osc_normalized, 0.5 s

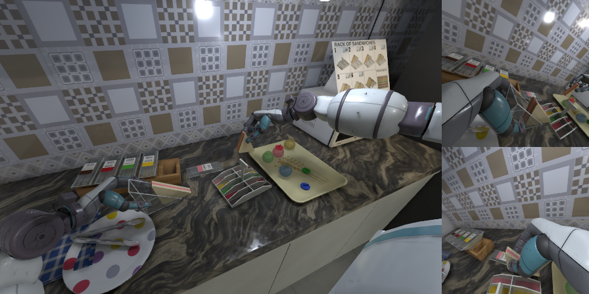R 643 -500 203, 8 71 -70, 99 -13 -1, 6, tips 22 39 153, 24 75 155, 9 56 79. L 622 -62 147, -18 -82 -55, -98 21 1, 51, tips 21 -21 153, 30 -93 155, 6 -93 155. Base. Head -34 35. Camera 175 -51 595, 68 -46 -57, -56 -83 0

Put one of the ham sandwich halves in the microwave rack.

[0.000, 0.029, -0.134, 0.009, -0.001, -0.010, 1.00, 0.000, 0.000, 0.000, 0.000, 0.000, 0.000, 0.000, 0.000, 0.000, -0.003, -0.026, -0.005, 0.000, 0.000, 0.000, 0.38, 0.000, 0.000, 0.000, 0.000, 0.000, 0.000, 0.000, 0.000, 0.000, 0.000, 0.000, 0.000, 0.000, 0.000]
